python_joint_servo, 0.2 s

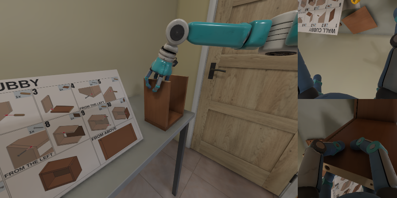R joints 49 71 -44 111 70 -75 -100, 501 -330 189, 39 10 -92, -80 53 -28, 19, tips 0 -15 122, 15 0 123, 0 18 122, -18 0 122. L joints 65 106 -44 122 122 -63 -13, 394 329 384, 38 -44 -82, -53 63 -58, 126, tips 0 83 118, 99 0 106, 0 -83 117, -95 0 109. Torso joints 503. Base. Head -35 22. Camera 150 -53 315, 76 -54 -37, -58 -81 0
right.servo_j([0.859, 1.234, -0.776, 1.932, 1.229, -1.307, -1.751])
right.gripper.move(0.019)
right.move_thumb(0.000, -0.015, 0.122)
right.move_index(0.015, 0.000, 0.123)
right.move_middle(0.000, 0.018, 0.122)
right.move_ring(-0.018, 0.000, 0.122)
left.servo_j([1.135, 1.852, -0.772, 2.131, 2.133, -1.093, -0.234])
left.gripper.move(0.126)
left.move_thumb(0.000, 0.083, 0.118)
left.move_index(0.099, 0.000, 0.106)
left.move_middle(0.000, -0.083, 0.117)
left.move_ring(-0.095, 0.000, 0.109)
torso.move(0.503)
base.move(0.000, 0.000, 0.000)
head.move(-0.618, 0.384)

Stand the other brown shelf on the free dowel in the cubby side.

right.servo_j([0.851, 1.221, -0.792, 1.920, 1.222, -1.305, -1.754])
right.gripper.move(0.004)
right.move_thumb(0.000, 0.012, 0.104)
right.move_index(-0.020, 0.000, 0.094)
right.move_middle(0.000, -0.018, 0.095)
right.move_ring(0.018, 0.000, 0.095)
left.servo_j([1.137, 1.845, -0.771, 2.126, 2.128, -1.099, -0.230])
left.move_thumb(0.000, 0.083, 0.117)
left.move_middle(0.000, -0.084, 0.117)
left.move_ring(-0.098, 0.000, 0.106)
